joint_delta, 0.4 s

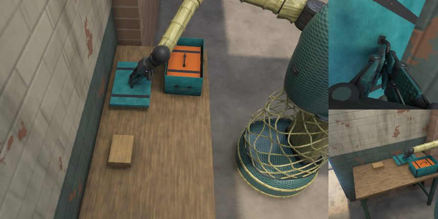R joints 99 36 65 93 53 57 -6, 953 -182 80, 65 -10 -75, 74 -13 66, 6. Torso joints 573. Camera 902 853 1191, -6 -59 -81, -99 11 0

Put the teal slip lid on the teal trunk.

R529503503508529514480494
